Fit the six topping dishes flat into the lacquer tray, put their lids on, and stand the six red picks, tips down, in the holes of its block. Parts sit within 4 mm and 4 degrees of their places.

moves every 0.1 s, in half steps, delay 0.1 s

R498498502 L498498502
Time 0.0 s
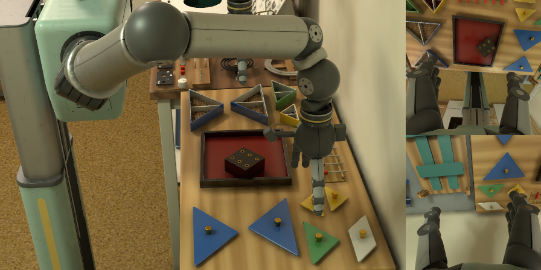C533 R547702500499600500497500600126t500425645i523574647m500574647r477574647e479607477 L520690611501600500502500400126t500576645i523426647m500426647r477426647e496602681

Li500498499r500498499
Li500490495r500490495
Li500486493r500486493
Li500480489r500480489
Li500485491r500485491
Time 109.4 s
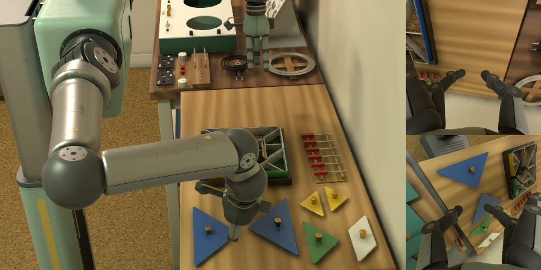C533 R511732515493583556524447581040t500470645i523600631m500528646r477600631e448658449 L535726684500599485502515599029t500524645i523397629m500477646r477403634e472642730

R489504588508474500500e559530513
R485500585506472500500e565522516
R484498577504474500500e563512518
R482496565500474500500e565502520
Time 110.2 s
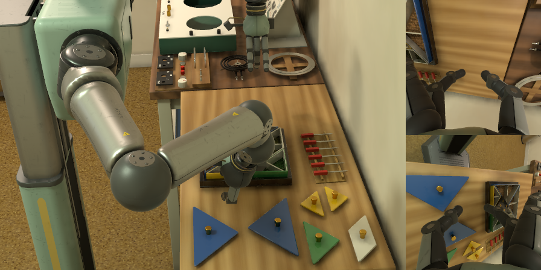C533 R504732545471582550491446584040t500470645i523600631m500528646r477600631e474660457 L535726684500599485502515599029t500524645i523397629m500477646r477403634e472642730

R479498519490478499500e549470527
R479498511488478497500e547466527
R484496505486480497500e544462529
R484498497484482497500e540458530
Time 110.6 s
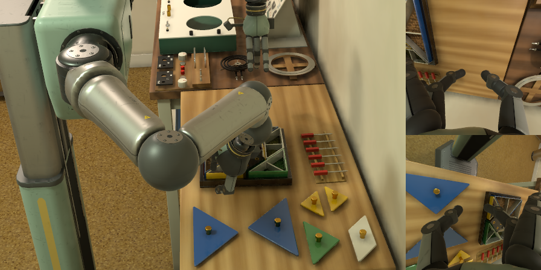C533 R499732548465586537476453585040t500470645i523600631m500528646r477600631e484653462 L535726684500599485502515599029t500524645i523397629m500477646r477403634e472641730

R487498489482482497500e537460526
R491494485484484495500e529456526
R491496481484486497500e525456523
R491496479484488497500e523454527
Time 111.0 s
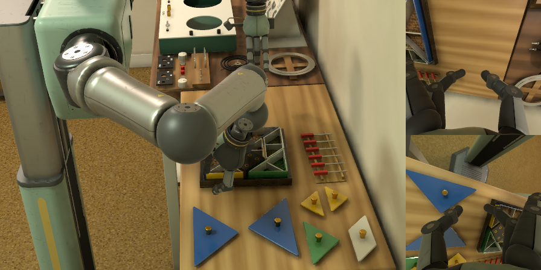C533 R497731545463591521464465586040t500470645i523600631m500528646r477600631e490643468 L535726684500599485502515599029t500524645i523397629m500477646r477403634e472642730

R493496478484490497500e519460525
R497494476484492495500e515462523
R497494476486494495500e511464523
R497492476486494497500e509464517
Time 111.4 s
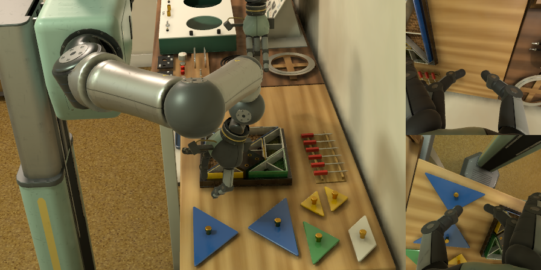C533 R497731540465593508457477587040t500470645i523600631m500528646r477600631e493635472 L535726684500599485502515599029t500524645i523397629m500477646r477403634e472642730

R497494478488494497500e509472519
R499494480490496497500e507476516
R499494482492496498500e503478512
R497494486492498498500e503484510
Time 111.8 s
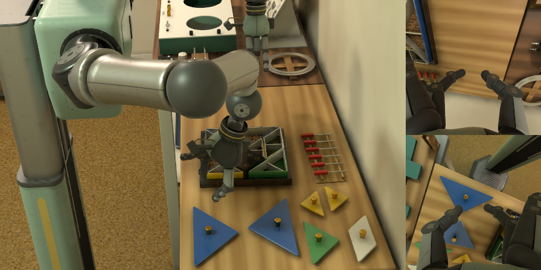C533 R497730535467594499453485587040t500470645i523600631m500528646r477600631e494629475 L535726684500599485502515599029t500524645i523397629m500477646r477403634e472642730

R499496490494498500500e505486510
R498498492496498500500
hold
hold
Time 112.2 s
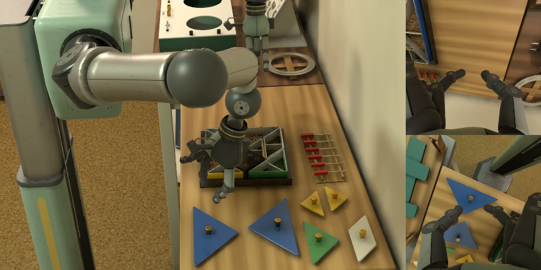C533 R497729533467594494452489587040t500470645i523600631m500528646r477600631e494627476 L535726684500599485502515599029t500524645i523397629m500477646r477403634e472642730

R498504498
R498512498
R498528500
R498544500
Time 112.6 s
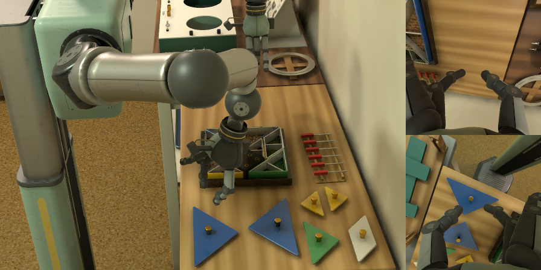C533 R497731533467594494452489587040t500470645i523600631m500528646r477600631e495629477 L535726684500599485502515599029t500524645i523397629m500477646r477403634e472642730

R498552498
R498554498
R498552500
R498548498
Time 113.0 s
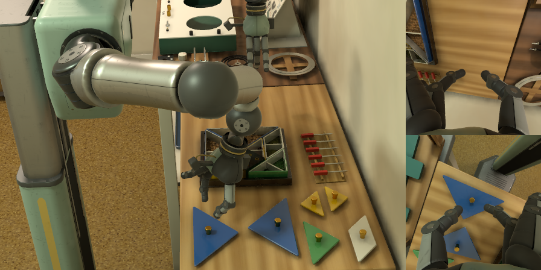C533 R497743533467594494452488587040t500470645i523600631m500528646r477600631e500636478 L535726684500599485502515599029t500524645i523397629m500477646r477403634e472642730

R496532498
R498514500
R498504500
hold
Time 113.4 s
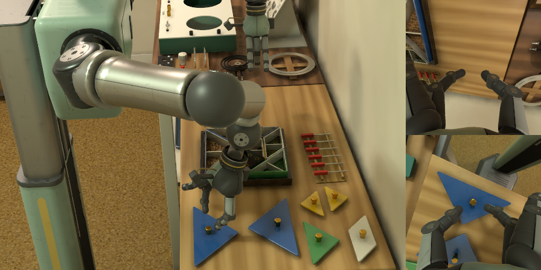C533 R497749533467594494452488587040t500470645i523600631m500528646r477600631e501639479 L535726684500599485502515599029t500524645i523397629m500477646r477403634e472642730

hold
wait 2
R494500498t500504500i500502498m500497500r500502498
R490502497500498500500t500505500m500495500
R488510497t500505500
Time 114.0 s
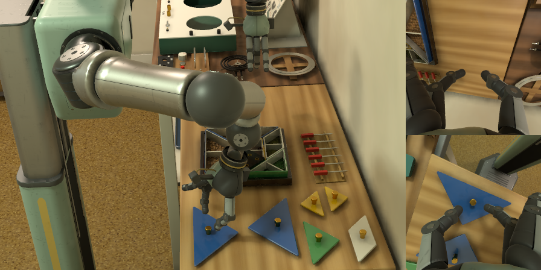C533 R496749533467594494452488587038t500472645i523600632m500527646r477600632e501639479 L535726684500599485502515599029t500524645i523397629m500477646r477403634e472642730

R488518497500498500500t500505500i500503497m500495500r500503497
R492528498t500505500m500495500
R496532500t500505500m500495500e506536498
R498526500t500505500m500495500e502538494
